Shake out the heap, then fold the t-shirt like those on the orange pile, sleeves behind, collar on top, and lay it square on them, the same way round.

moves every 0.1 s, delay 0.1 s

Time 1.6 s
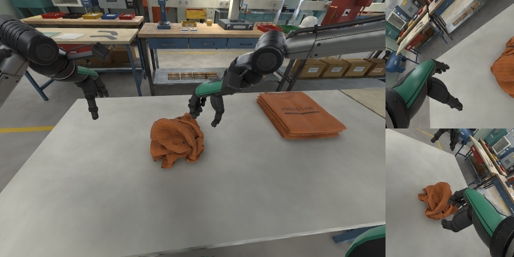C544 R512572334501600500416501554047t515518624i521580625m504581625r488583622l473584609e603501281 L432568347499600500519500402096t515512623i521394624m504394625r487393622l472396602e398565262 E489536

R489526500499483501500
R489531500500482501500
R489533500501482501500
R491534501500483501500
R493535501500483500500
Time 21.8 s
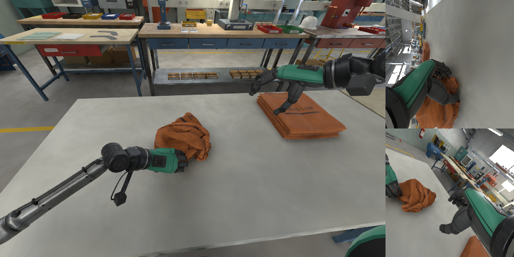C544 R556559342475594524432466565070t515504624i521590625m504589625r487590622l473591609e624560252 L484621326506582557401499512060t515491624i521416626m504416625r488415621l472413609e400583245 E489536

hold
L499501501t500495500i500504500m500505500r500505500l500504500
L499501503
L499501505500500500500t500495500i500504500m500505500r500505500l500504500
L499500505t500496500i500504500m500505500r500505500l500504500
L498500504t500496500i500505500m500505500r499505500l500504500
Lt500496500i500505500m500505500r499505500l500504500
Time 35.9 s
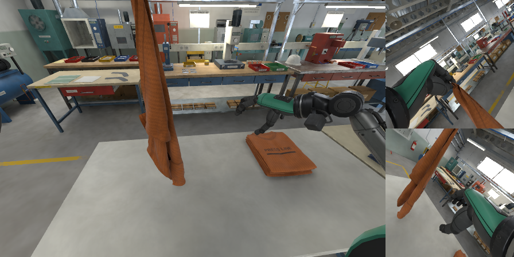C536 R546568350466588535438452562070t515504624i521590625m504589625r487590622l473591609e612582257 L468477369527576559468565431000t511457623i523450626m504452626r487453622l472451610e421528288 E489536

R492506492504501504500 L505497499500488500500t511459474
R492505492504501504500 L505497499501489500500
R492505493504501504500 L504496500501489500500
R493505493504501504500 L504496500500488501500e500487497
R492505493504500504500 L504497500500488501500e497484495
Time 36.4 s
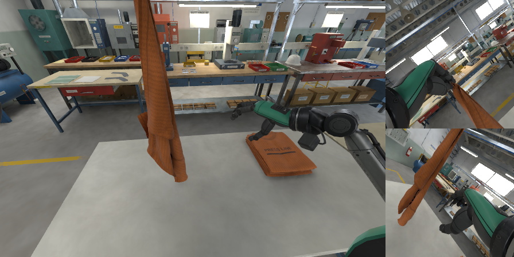C536 R542571347461582542443443559070t515504624i521590625m504589625r487590622l473591609e607590250 L470476370514576564483565426000t511457623i523450626m504452626r487453622l472451610e422524288 E489536

R492505493504500503500 L504497499501488500500e502486498
R492506492504501503500 L505496499501488500500e507490500
R493506493504501504500 L505497500500488500500e509489500
R493506493504501504500 L504497500500488500500e510488500
R492506493504500504500 L505497500500488500500e513491501
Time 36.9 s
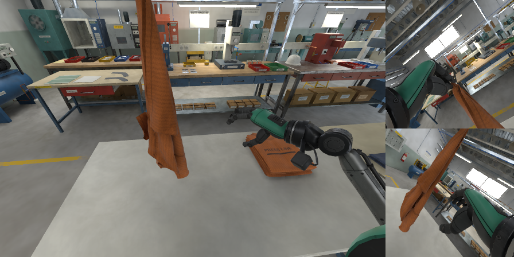C536 R537574344456576548448435555070t515504624i521590625m504589625r487590622l473591609e602595242 L472474370499575566500566425000t510457623i523450626m504451626r487453622l472451610e425518288 E489536

R492505493504500504500 L505496500501488500500e514490501
R492505493504501504500 L505497501500488500500
R492506492504501504500 L505497500500488500500
R492505492504501504500 L505497500501488500500
R492505493504500504500 L504497500501488500500
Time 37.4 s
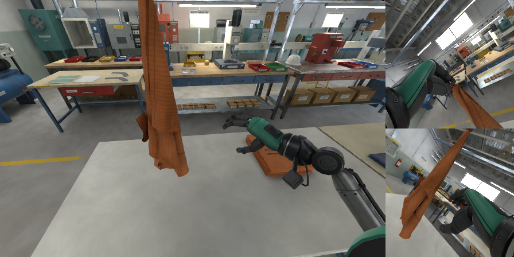C536 R533577340451569554454427550070t515504624i521590625m504589625r487590622l473591609e596599233 L474473370485575565517567427000t510457623i523450626m504451626r487453622l472451610e433512288 E489536

R492506493504500504500 L505497501500489501500
R492506493504501504500 L505497501500489501500
R492505493504501504500 L505497501500488500500
R492505493504500503500 L505497500500488500500e519485494
R493505493503501503500 L505497500501488500500e518483493
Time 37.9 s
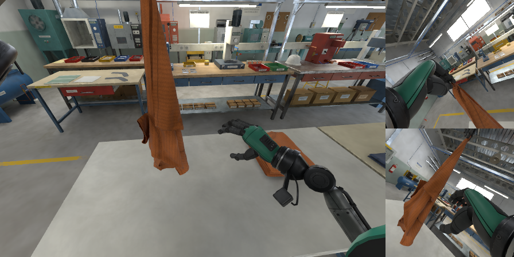C536 R529579337448561560459421545070t515504624i521590625m504589625r487590622l473591609e592600225 L475472371472575560531567432000t510457623i523450626m504451626r487453622l472451610e443506286 E489536

R494505494503501503500 L503497500501490500500e516486493
R495503496502500503500 L503498500500494500500
R497502498501500501500 L501499500500497500500
R499500500
R500500500500500500500
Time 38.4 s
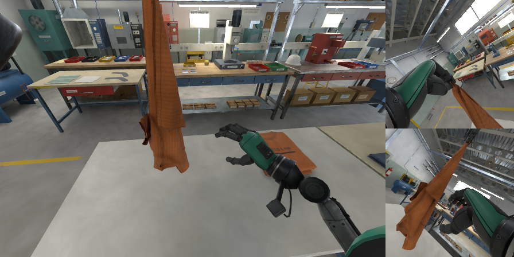C536 R526581335446557562462418543070t515504624i521590625m504589625r487590622l473591609e590600221 L476471371466574557539567437000t510456623i523450626m504451626r487453622l472451610e448502284 E489536

hold
hold
hold
hold
hold
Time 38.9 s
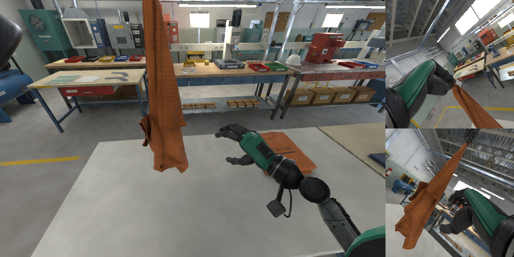C536 R527581335446557562462418543070t515504624i521590625m504589625r487590622l473591609e590600221 L476471371466574558538567437000t510456623i523450626m504451626r487453622l472451610e448502284 E489536

hold
hold
hold
hold
hold
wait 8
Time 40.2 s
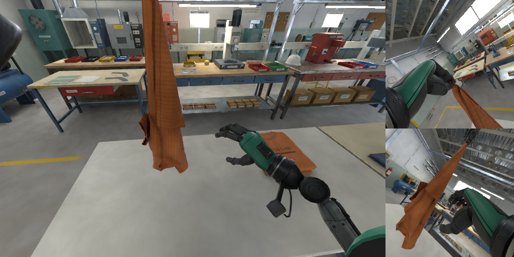C536 R527581335446557562462418543070t515504624i521590625m504589625r487590622l473591609e590600221 L476471371466574558538567437000t510456623i523450626m504451626r487453622l472451610e448502284 E489536

hold
hold
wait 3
R499498500499501502500t500503500i500499500m500498500r500499500l500498501 L500499500502498497500e499497498
R499497501498503504500t500509500i500493500m500493500r500493500l500493501 L500499500504497494500
R499496501497505506500t500512500i500488500m500488500r500488500l500488501 L499499499505496491500e498495497
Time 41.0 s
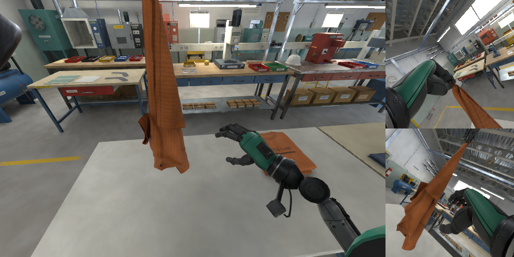C536 R526581335446557562464418544068t515506624i521589625m504588625r487589622l473590609e588600221 L476471371467574558541567438000t510456623i523450626m504451626r487453622l472451610e448501284 E489536

R498495501496506507500t500505500i500489500 L500500499506495489500
R498495501495506507500t500504500i500495500m500495500r500495500l499498499 L500499499507494488500e499495495
R498496502496505507500t500499500m500499500r500498500l499499499 L501500499507495488500e498493496
R499498501498503505500t500509499i500496499m500498499 L500500499507495488500e498493496
R500499500t500501500i500499500m500499500l500499500 L500500499506495489500
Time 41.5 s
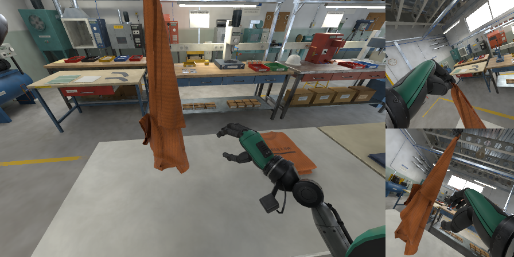C536 R525579336445554563479418553048t515514624i521578626m504578625r487578622l472580609e578604219 L477471371476572565560563451000t510455623i523450626m504450627r487453622l472451610e447499282 E489536

Rt500505500i500496500m500498500 L500500499503497493500e500497498
Rt500498500i500501500m500500501 L501499500
Rt500499500i500501500
Rm500501500
hold
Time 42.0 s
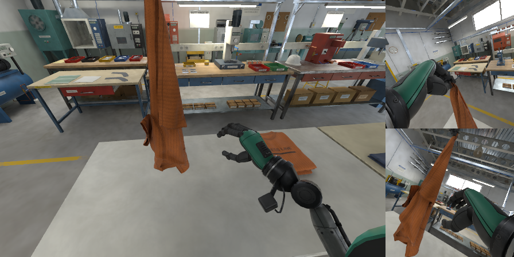C536 R525579336445554563480418553044t515517624i521576625m504577626r487578622l472579609e578604218 L477471371480572567567560455000t509455622i523450626m504450627r487453622l472451610e447498282 E489536

hold
hold
hold
hold
hold
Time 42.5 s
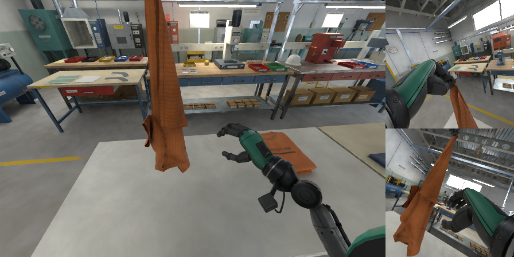C536 R525579336445554563480418553045t515517624i521577625m504577625r487578622l472579609e578604218 L477471371480572567567560455000t509455622i523450626m504450627r487453622l472451610e448498282 E489536

hold
hold
R499500502 L499500500502498497500e499498498
R499499504 L499501500504497493500e498495497
R499499506 L499501501505496489500e498495495
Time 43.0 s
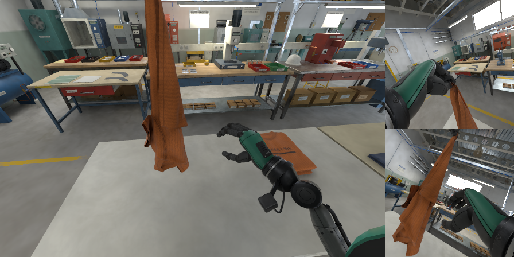C536 R525579337445554563480418553045t515517624i521577625m504577625r487578622l472579609e578605220 L477471371481571568569559458000t509455622i523450626m504449627r487453622l472451610e447497281 E489536

R498499507 L498501502506495488500
R498500508 L498502502507495487500e500496497
R498499508 L499502502507495486500e498495496
R498499507 L498501501506495486500e499495496
R498498506 L498501501506495487500e500495497
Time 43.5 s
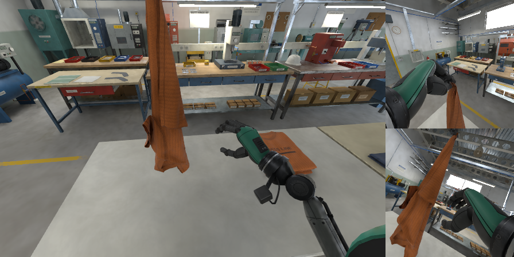C536 R524578341444554563480418553045t515517624i521577625m504577625r487578622l472579609e577606224 L476472373491566575584545470000t509455622i523450626m504449627r487453622l472451610e447495279 E489536

R498499506 L498502501506495487500e500496497
R498499507 L498502501507495487500e500496497
R498499507 L498502501507495487500e499495496
R498499506 L499502502506495486500
R498498506 L499501501506495486500
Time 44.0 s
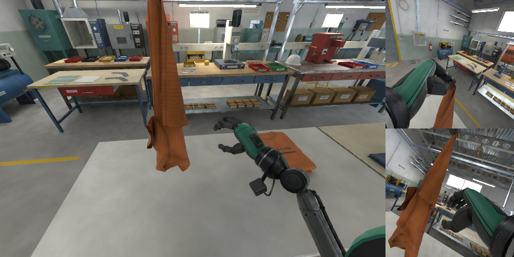C536 R523578344445554563480418553045t515517624i521577625m504577625r487578622l472579609e575608229 L476473374499557582595526483000t509454622i523450626m504449627r487453622l472451610e447493278 E489536

R498498506 L499502501506495487500e499500500
R498498506 L498502501507495487500
R498498505e502501507 L498501501507495487500e500497497
R497498504e506500508 L498501501506495486500
R497498504e506500508 L498500500506495486500t512462476
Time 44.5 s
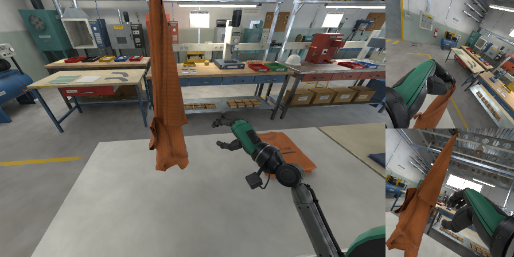C536 R522577347445554563480418553045t515517624i521577625m504577625r487578622l472579609e576609233 L475474375504546588600503494000t509454622i523450626m504449627r487453622l472451610e446493278 E489536

R498498505500501501500e501500506 L499500500506495487500
R498499505499502502500e495502504 L499501501506495487500
R498498504497504505500e487503500 L498500501504497488500
R498499503495506509500e480504495 L498500501502499490500
R498498502494508512500e475504493 L498499500501500491500
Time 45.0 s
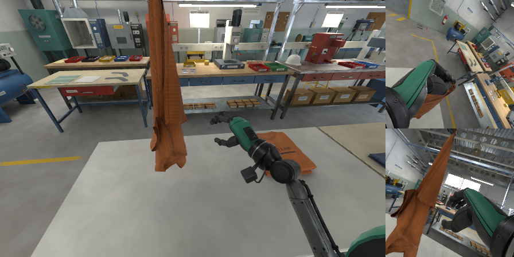C536 R521576350444553564487418556045t515517624i521577625m504577625r487578622l472579609e571610234 L474474376508537593598479500000t509453622i523450625m504448627r487453622l472451610e446494279 E489536

R498499502493509512500e472504492 L498500500500501491500e496498498
R498498502494509512500e470504493 L498499500501501491500
R498498502494508511500e471502494 L498499500501500491500
R499499501496505507500 L500500500500500494500
L500499500
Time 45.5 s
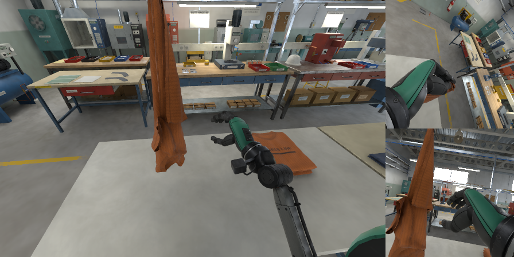C536 R520575351443548566512425565045t515517624i521577625m504577625r487578622l472579609e558611231 L474474376514534593593464499000t509453622i523450625m504448628r487453622l472451610e444493278 E489536

hold
hold
hold
hold
hold
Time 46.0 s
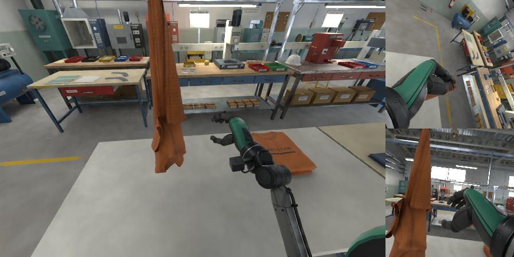C536 R520575351443548567513425565045t515517624i521577625m504577625r487578622l472579609e557611230 L474474376514534593593463499000t509453622i523450625m504448628r487453622l472451610e444493278 E489536

hold
hold
hold
L500499499
Re511500502
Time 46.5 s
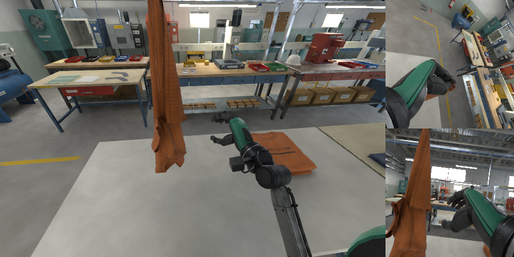C536 R520575351443548567513425565045t515517624i521577625m504577625r487578622l472579609e557611230 L474474376514534593593463499000t509453622i523451625m504448628r487453622l472451610e444493278 E489536

Re529498505
R499499500e540496508
Re541493509
Re539492510
Re537490510
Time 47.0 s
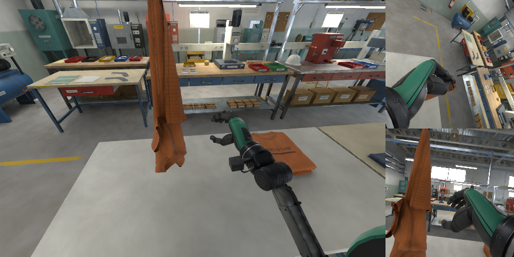C536 R520576351443548567513425565045t515517624i521577625m504577625r487578622l472579609e575609234 L474474376514534593593463499000t509453622i523451625m504448628r487453622l472451610e444493278 E489536

Re536488511
Re534486512
R499499500e532485513
Re531484514
Re531481515
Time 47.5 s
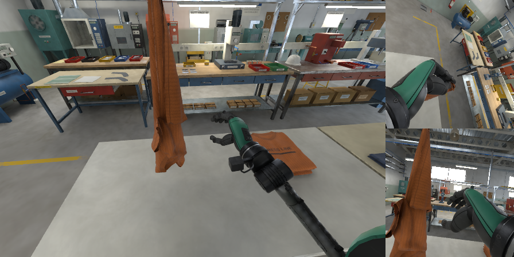C536 R520576351443549567513425565045t515517624i521577625m504577625r487578622l472579609e593601241 L474474376514534593593463499000t509453622i523451625m504448628r487453622l472451610e444493278 E489536

Re531478516
R499499499e531475518
Re530472520
R499499499500499501500e529469522
Re527466523
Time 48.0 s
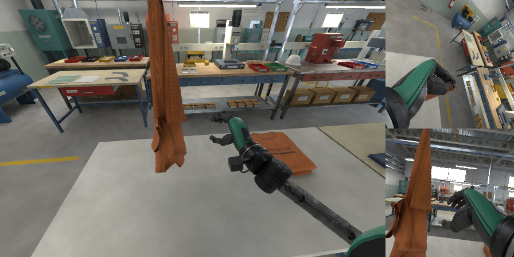C536 R520575351443548567513425565045t515517624i521577625m504577625r487578622l472579609e609588251 L474474376514534593593463499000t509453622i523450625m504448628r487453622l472451610e444493278 E489536

R499500500500500501500e523465524
R499498501498503504500e509482516 L500499500500500496500
R498497502495506509500 L500499501501500493500
R497497502494508512500 L498499501501501491500
R497498502494508512500 L498499500501501490500
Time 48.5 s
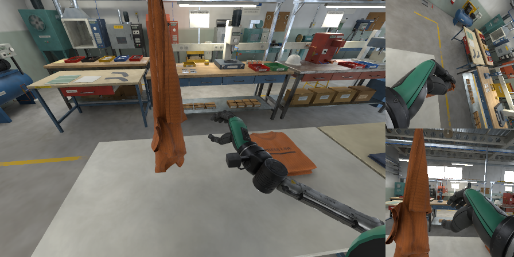C536 R519575352443545568526431568045t515517624i521577625m504577625r487578622l472579609e611584257 L474474377517532593590456498000t509453622i523451625m504448628r487453622l472451610e443494279 E489536

R497498502494508512500e483519502 L497500500500500490500
R497497502494508512500 L498500500500500491500
R497497502493508512500 L499500501501500491500
R497497501493508512500 L499500500501500490500
R496497501494508512500 L498500500501500490500
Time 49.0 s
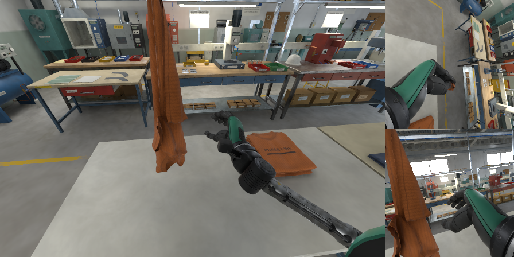C536 R517573353443541572550448569045t515517624i521577625m504577625r487578622l472579609e600594258 L473474377523527594580441498000t509453622i523451625m504448628r487453622l472451610e440495279 E489536

R496497501494509512500 L498499500501501491500
R496497501494509512500 L498499500500501491500
R496497501494508511500 L498500500500500491500
R496497501493508511500e474512506 L498500500501500491500
R496497502493508512500e473511507 L499500500501501490500
